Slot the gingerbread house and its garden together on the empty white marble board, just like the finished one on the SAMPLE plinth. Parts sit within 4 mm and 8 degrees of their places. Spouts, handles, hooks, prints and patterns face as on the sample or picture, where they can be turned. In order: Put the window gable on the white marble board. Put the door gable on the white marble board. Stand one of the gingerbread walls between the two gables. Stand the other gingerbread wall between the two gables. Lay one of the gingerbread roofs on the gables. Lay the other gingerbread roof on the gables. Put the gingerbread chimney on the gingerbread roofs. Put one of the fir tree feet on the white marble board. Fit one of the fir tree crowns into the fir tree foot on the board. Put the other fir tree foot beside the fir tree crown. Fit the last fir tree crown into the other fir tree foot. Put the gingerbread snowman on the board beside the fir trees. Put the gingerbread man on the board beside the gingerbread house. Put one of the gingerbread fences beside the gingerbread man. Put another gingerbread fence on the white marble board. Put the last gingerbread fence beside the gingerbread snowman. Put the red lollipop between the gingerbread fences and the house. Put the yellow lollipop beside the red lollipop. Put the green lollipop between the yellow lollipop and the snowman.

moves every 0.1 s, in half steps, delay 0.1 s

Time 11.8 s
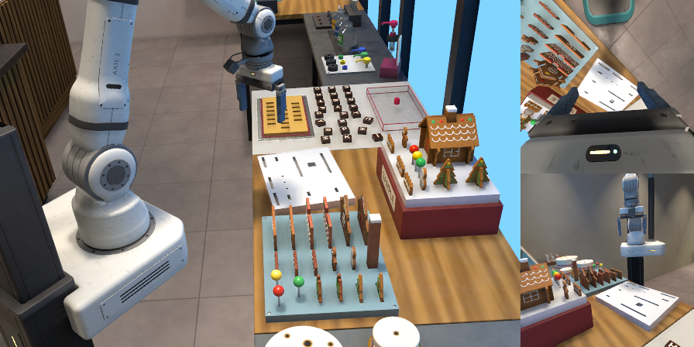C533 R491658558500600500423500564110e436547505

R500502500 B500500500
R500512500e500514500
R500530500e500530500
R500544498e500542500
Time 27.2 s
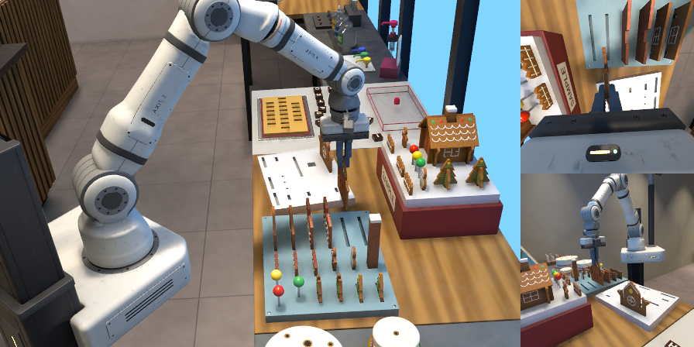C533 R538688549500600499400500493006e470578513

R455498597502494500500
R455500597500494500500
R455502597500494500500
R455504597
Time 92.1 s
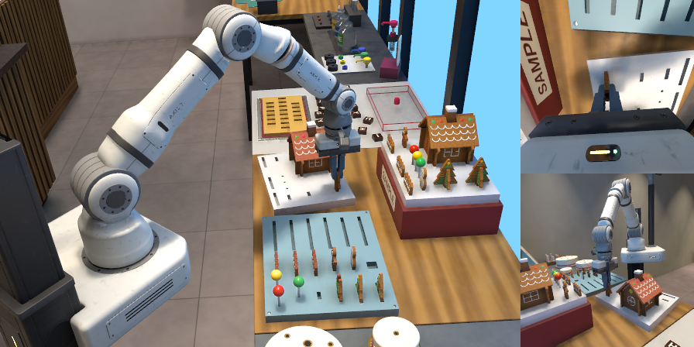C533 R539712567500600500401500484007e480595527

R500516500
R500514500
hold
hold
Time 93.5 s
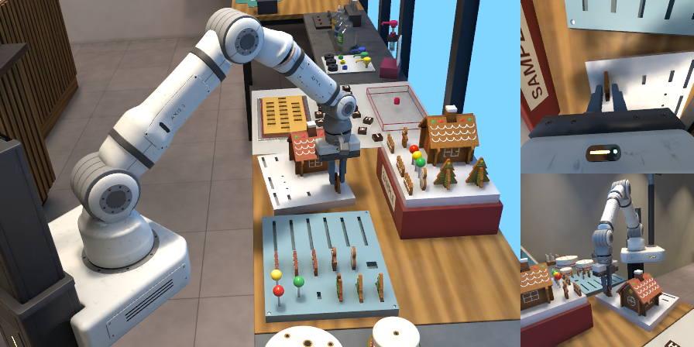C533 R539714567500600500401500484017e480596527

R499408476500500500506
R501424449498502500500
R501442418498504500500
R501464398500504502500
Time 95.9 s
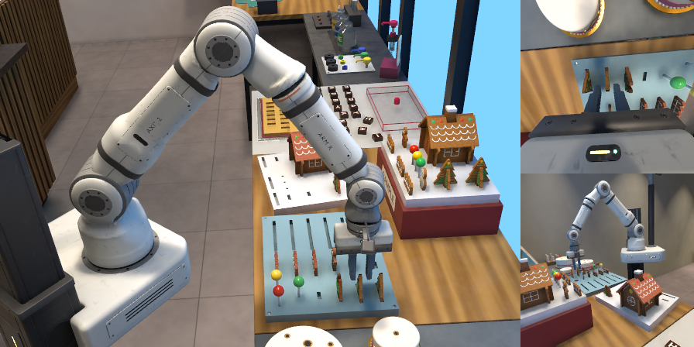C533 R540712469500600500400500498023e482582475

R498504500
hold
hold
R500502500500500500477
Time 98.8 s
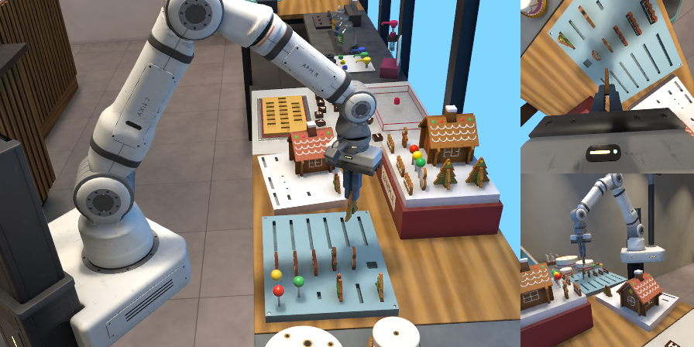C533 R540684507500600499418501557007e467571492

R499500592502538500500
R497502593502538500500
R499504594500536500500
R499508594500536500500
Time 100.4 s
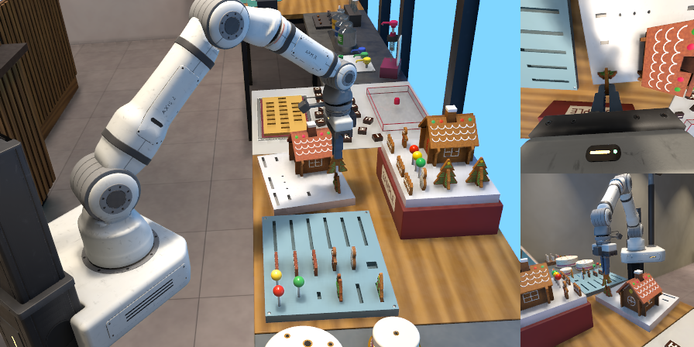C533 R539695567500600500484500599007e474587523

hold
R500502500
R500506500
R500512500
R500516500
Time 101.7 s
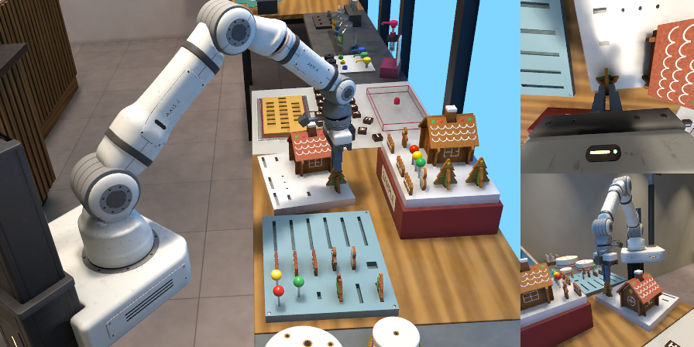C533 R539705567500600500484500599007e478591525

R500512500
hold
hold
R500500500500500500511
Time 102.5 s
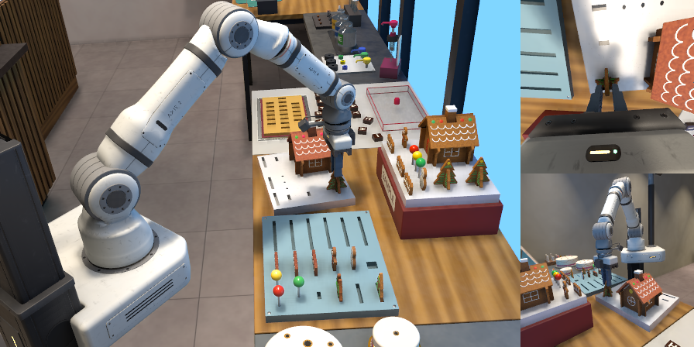C533 R539708567500600500484500599018e478593526

hold
R500464500
R499430496
R497416474500490500500
R495430448500478500506
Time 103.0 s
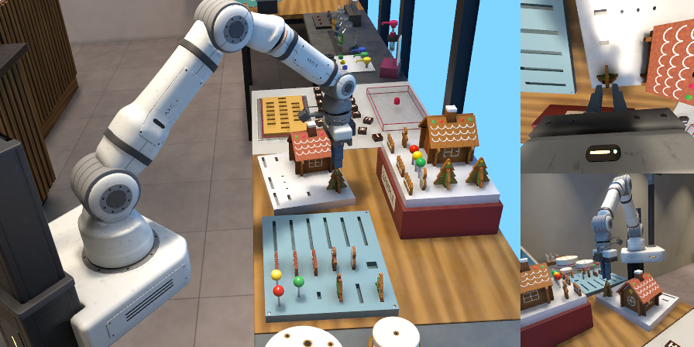C533 R539699566501600500483500599018e476589524

R495446426500470500500
R492458412500464500500
R490468406498462502500
R490476404498462502500
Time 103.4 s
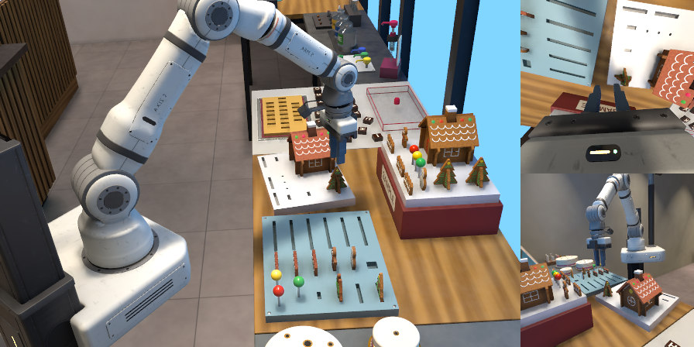C533 R537688548500600500458500591024e470577512

R490484404498462500500
R490488402500462500500
R490490402500462500500
R492494402500462500500
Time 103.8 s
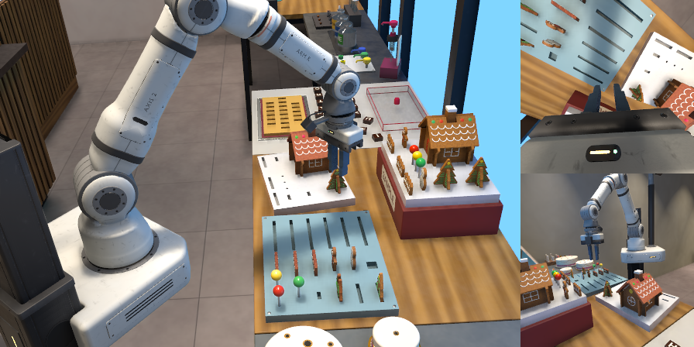C533 R535685530500600501438499578024e466573504

R492498402498462500500
R490502402498462500500
R490506402498460500500
R490510402500460500500
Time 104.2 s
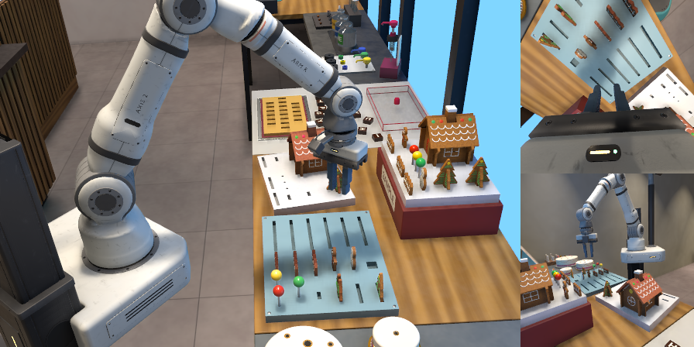C533 R533685510500600500419500558024e464569494

R492516402500462500500
R492520404498462500500
R490528406498462498500
R491536410498462498500
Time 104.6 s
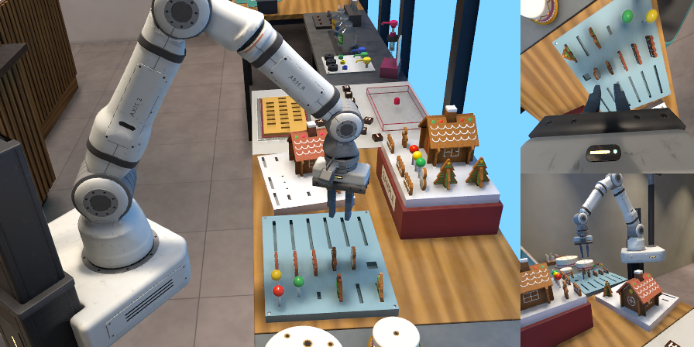C533 R532689490500600500406500533024e463568486

R490548414500462500500
R492558424500462500500
R494570442498468500500
R496578460498476500500
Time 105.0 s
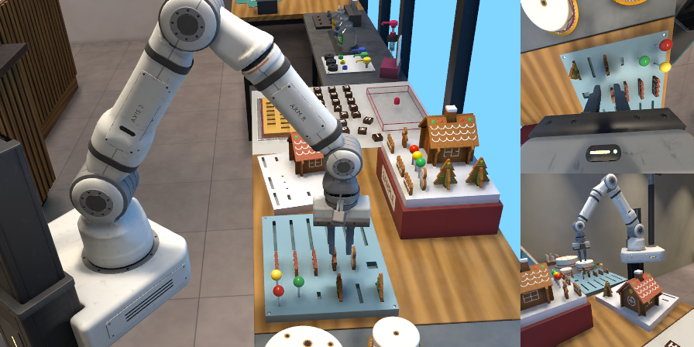C533 R530699473500600501400500507024e468571478

R498574480498486500500
R498562492
R500542500
R500528500
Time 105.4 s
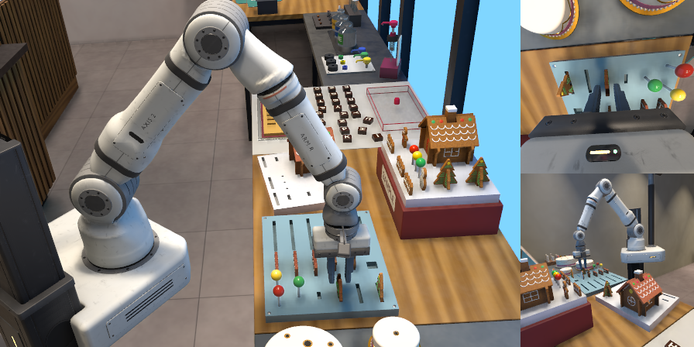C533 R529714469500600500400499498024e477578475

R500514500
hold
hold
R500502500500500500477
hold
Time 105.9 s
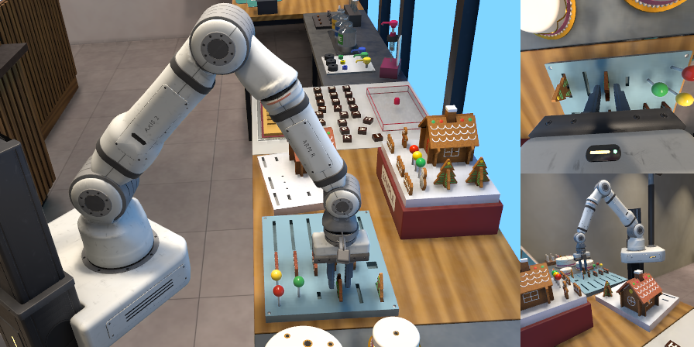C533 R529716469500600499400500498024e480580474

R500504500
hold
R500502500
hold
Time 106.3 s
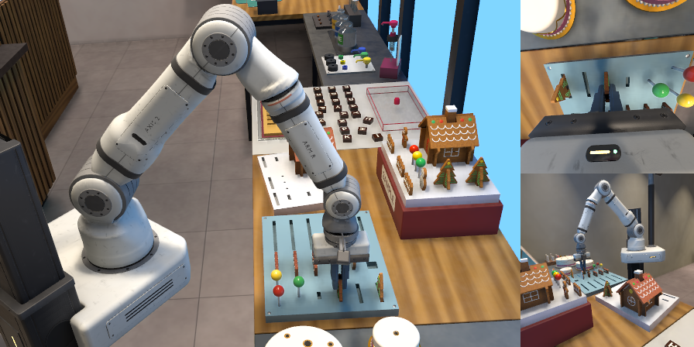C533 R529717469500600499400500498007e480580474

hold
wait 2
R500472500
R500448500
R500456500
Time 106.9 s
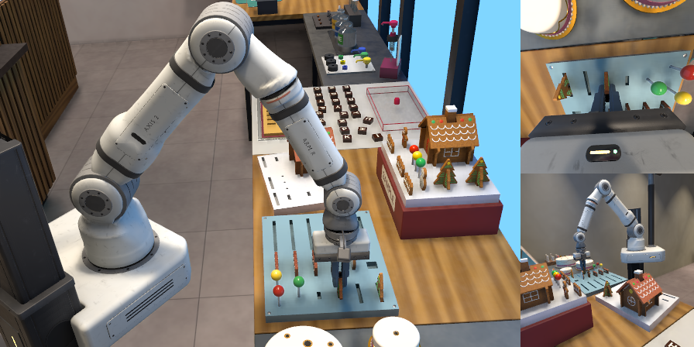C533 R529712469500600499400500498007e477577475

R500484500
hold
hold
R499472504
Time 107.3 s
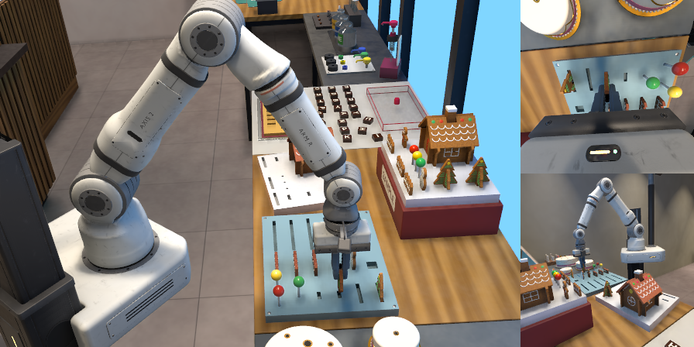C533 R529710469500600499400500498007e476576475

R499444515
R496426542500498500500
R492430571500496500500
R491446594500494500500
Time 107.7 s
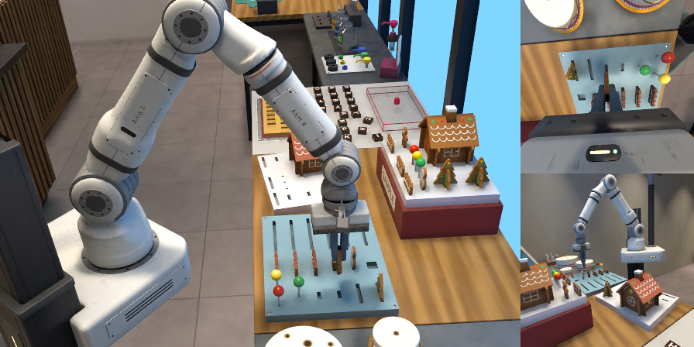C533 R529697477500600499400500497007e467570480

R489464604502494500500
R489480611
R489490613502496500500
R489500615500494500500
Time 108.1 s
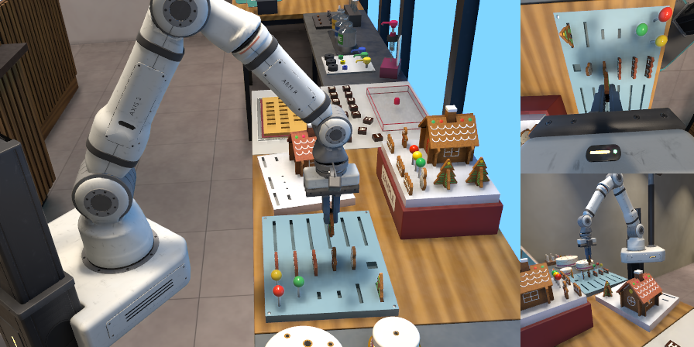C533 R527692496500600499400500494007e462567487

R489508615
R489514615500496502500
R489518613502494502500
R489522611502494500500
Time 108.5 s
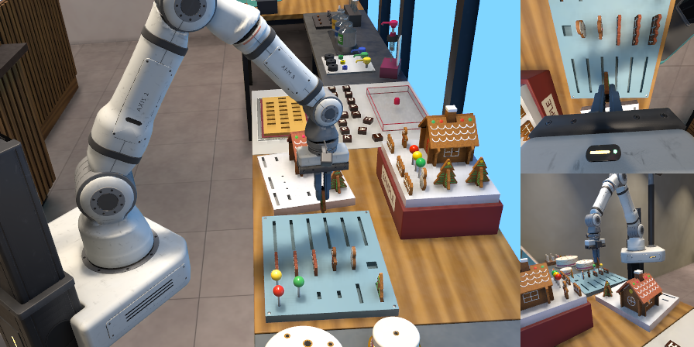C533 R524693520500600499400500490007e463569498

R489524611502496500500
R489528611500496500500
R490532608500496500500
R490536600502496500500
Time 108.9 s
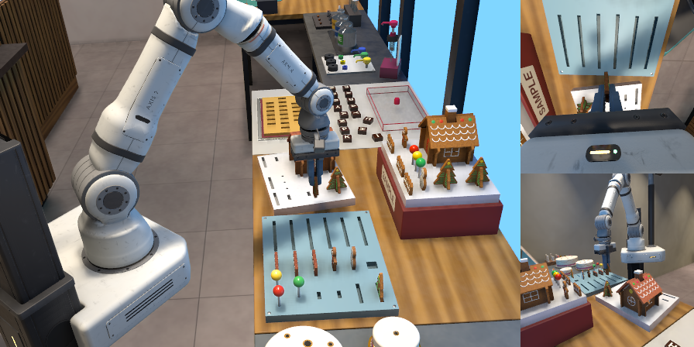C533 R522699543500600499401500487007e465574510

R490538590502496500500
R492536571502496500500
R495534554
R496530531
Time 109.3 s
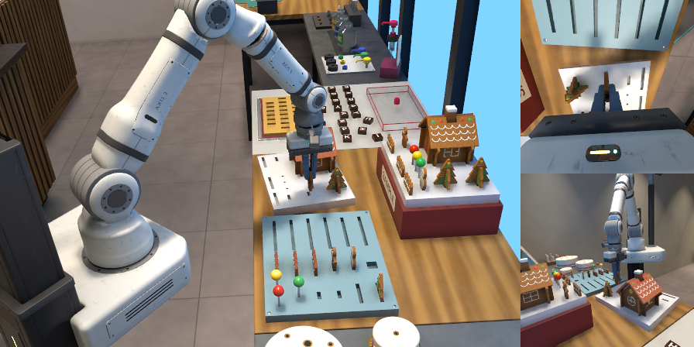C533 R520707561500600499401500484007e468581522

R499522515
R499512504
hold
hold
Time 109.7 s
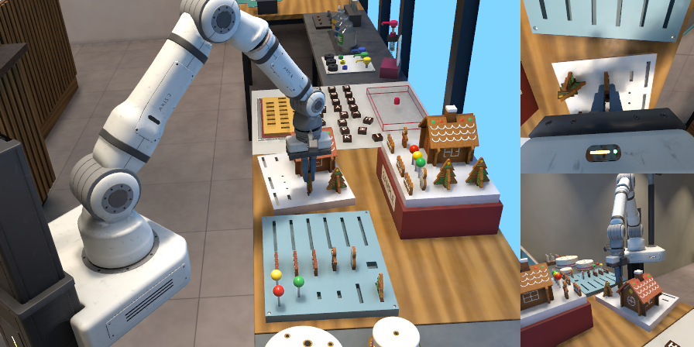C533 R520711564500600500401500484007e470584525

hold
R500502498
R500506498
R500510498
R500512500
R500514500
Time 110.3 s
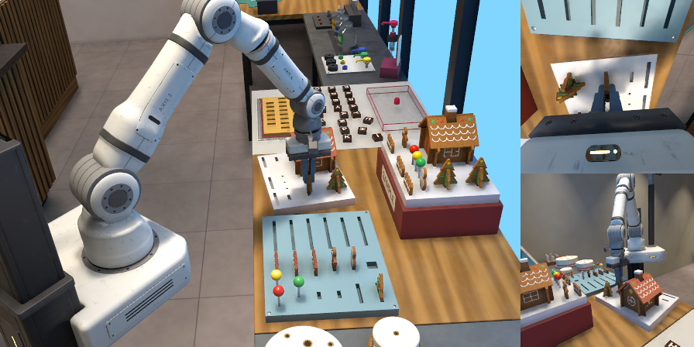C533 R520712564500600500401500484007e470585526

R500516500
R500516498
R500512500
R500508500
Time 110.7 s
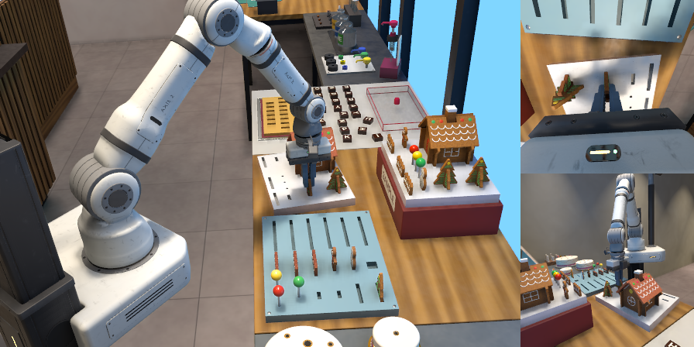C533 R520715564500600500401500484007e472587527

hold
hold
R500500500500500500510
hold
hold
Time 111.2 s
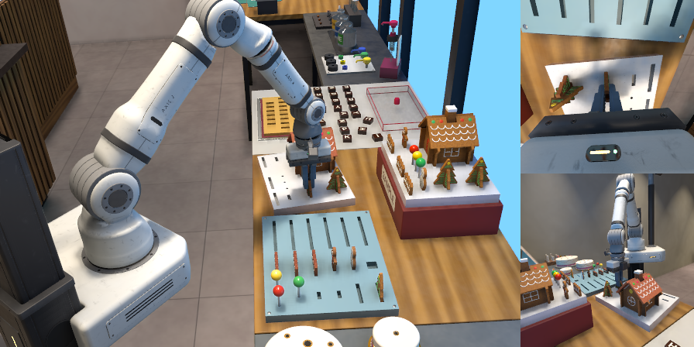C533 R520716564500600500401500484007e472587527

hold
hold
hold
R500464500
R500428498
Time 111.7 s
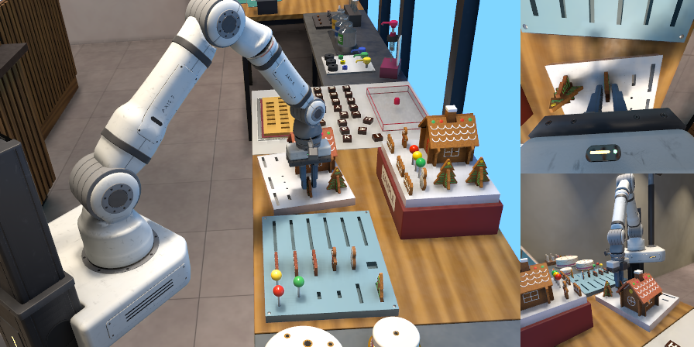C533 R520716564500600500401500484017e472587527

R502406489
R507408476500502500506
R518424449
R526444421500504500500
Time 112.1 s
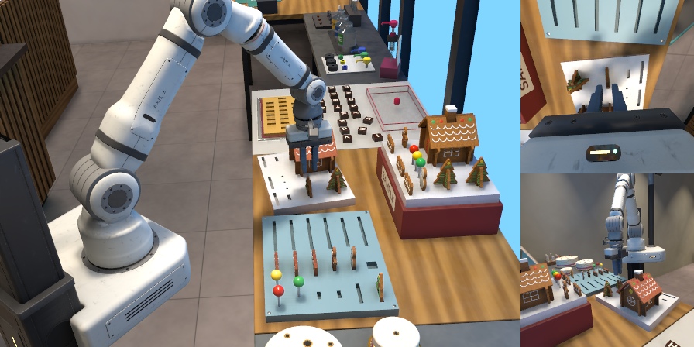C533 R521699562500600500401500484017e466579521

R532464401500504500500
R535476396500504500500
R533488395498504500500
R535494395498506500500
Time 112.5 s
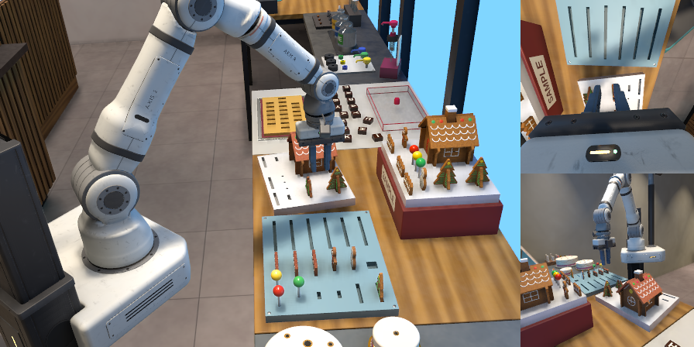C533 R528690540500600500401500487023e465572507

R535502395
R535504395500504500500
R535508395500504500500
R535510395500506500500
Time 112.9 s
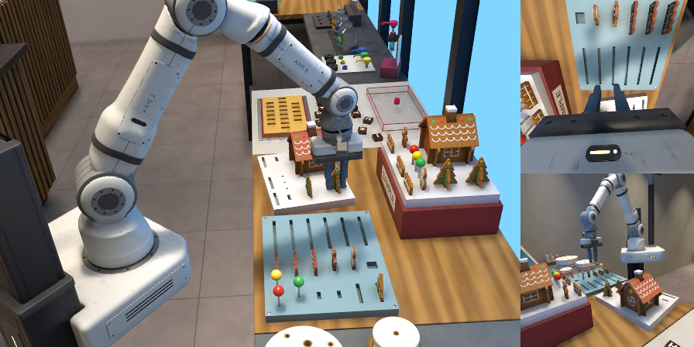C533 R534690521500600500400500490023e467572499

R535514395498506500500
R533516395
R533520397498504498500
R535522396500506498500
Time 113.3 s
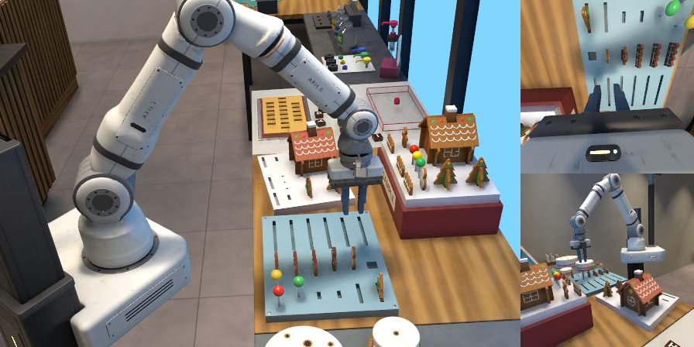C533 R541693499499600500400499494023e472574490

R534528399
R532532401500504500500
R527542417
R521550434498502500500
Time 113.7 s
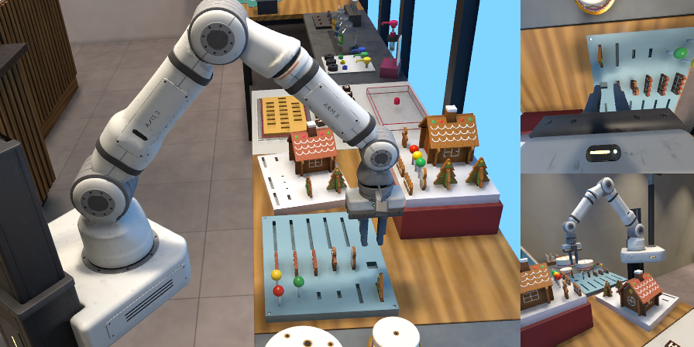C533 R548699478500600500400500497023e479579480

R511556465
R504554489
R500542500
R500528500
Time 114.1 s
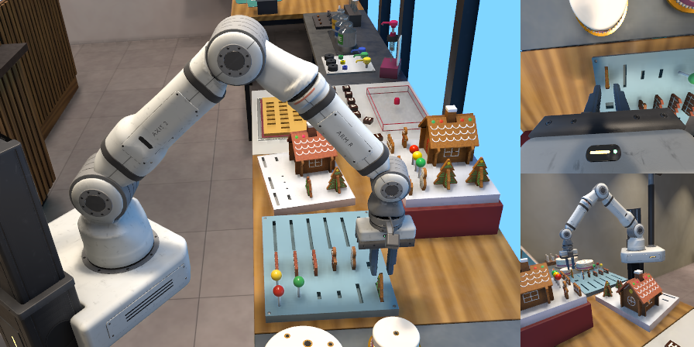C533 R551710469499600500400499498023e486586475

R498514500
hold
hold
R500500500
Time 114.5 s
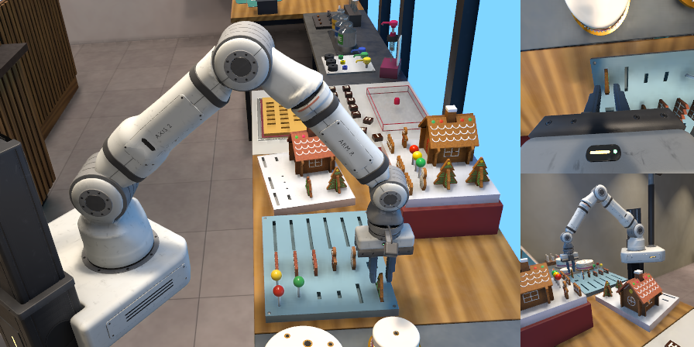C533 R551714469500600499400500498023e488588475

R500500500500500500477
R500502500
R502502500
R502504500
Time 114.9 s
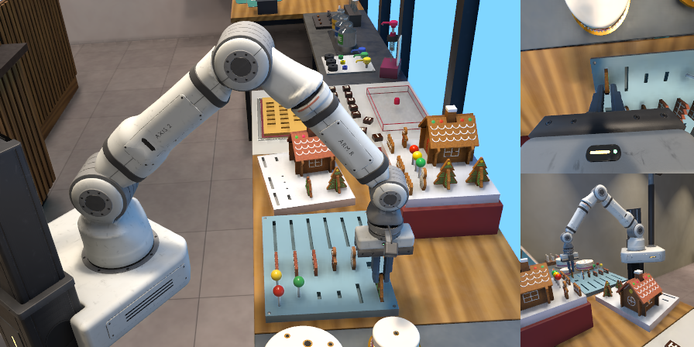C533 R551714469500600499400500498008e488588475

hold
hold
R500476500
R500452500
R500456500
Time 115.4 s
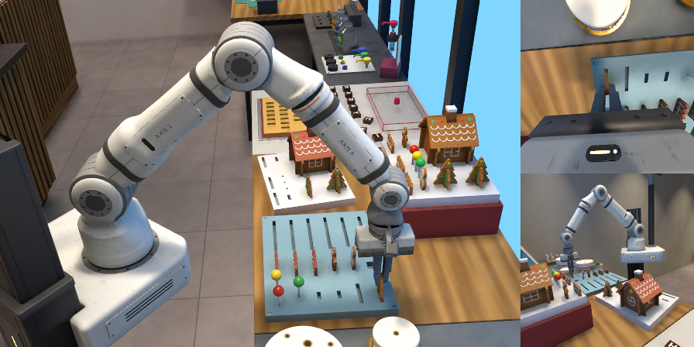C533 R551713469500600500400500498007e487588475

hold
hold
hold
R495474507500506500500
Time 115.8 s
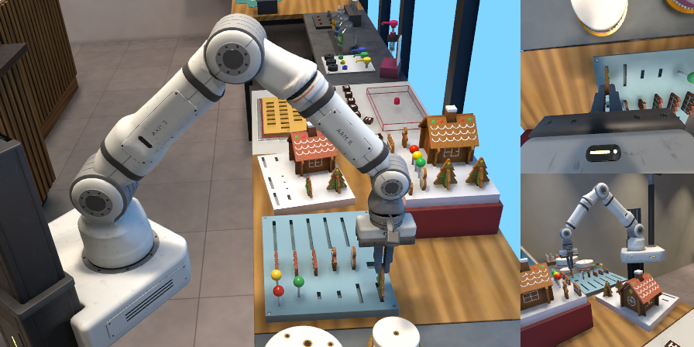C533 R552707469500600499400500498006e485585475

R494450518500512500500
R486438540500522500500
R480446559500532500500
R477456574500536500500
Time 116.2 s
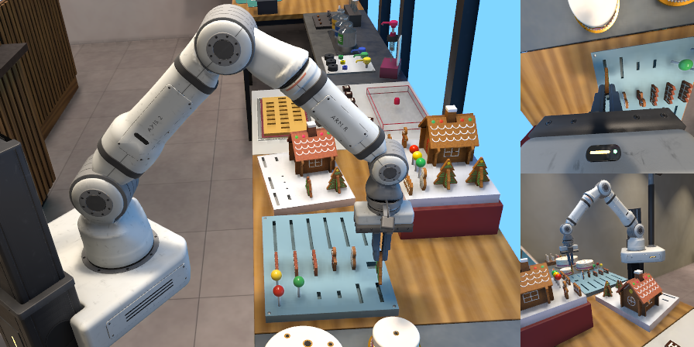C533 R550699473500600499400500507006e480580478

R474464581500538500500
R472472581502538500500
R473478583502538500500
R473482585500536500500
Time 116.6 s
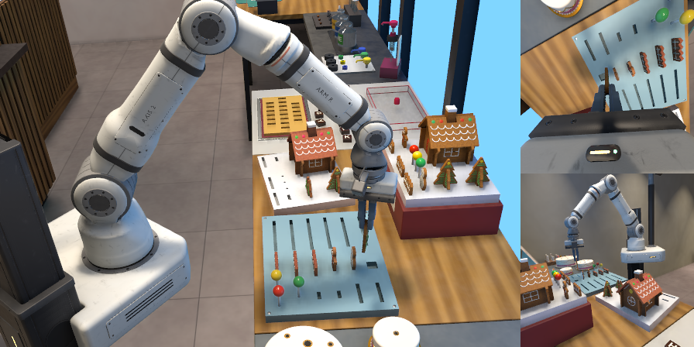C533 R545691489500600499406501533006e473574485

R471486586500536502500
R469488586500538502500
R471490586502538500500
R473492587502538500500
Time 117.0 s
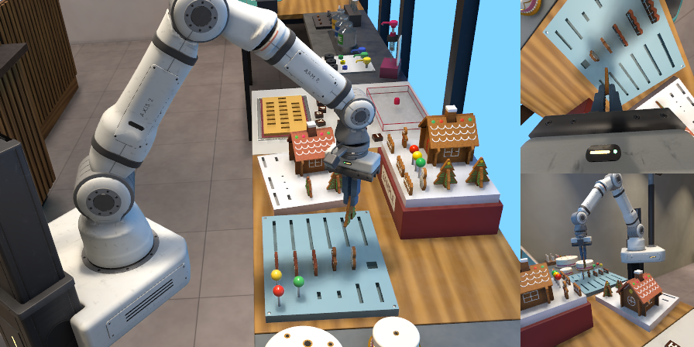C533 R539688507500600499418500557006e468572493

R471496586502538500500
R471500586500538500500
R471500586500538500500
R471502588500536502500
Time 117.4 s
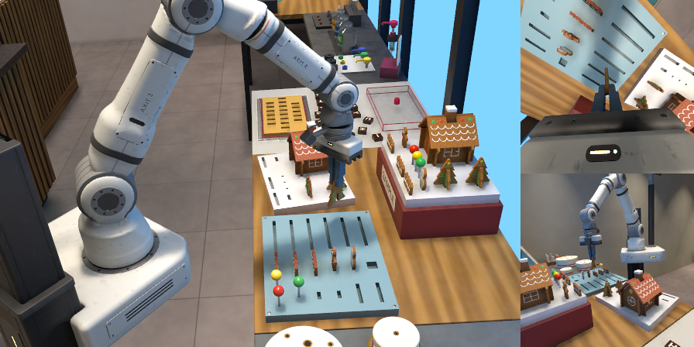C533 R533687525500600499436501577006e465571501

R471504586502536502500
R471506586502538500500
R471508586502538500500
R473512583500536500500
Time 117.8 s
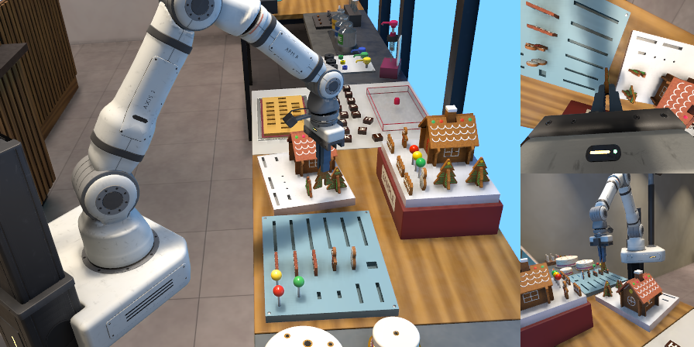C533 R527688543500600500459500591006e463572509

R474516579500534500500
R477518566500524500500
R482522551502514500500
R490522531502506500500
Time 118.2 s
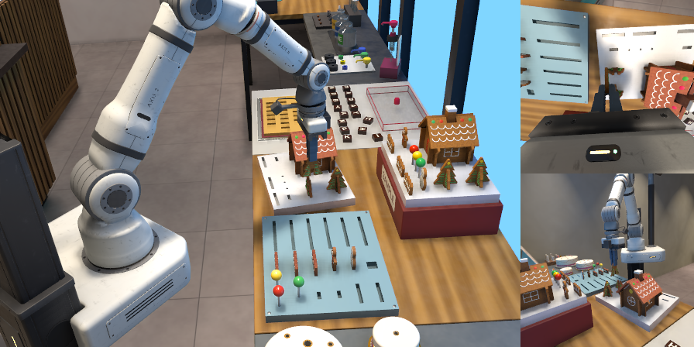C533 R521691559500600499481501598006e463575517

R495518515
R498510502
hold
hold
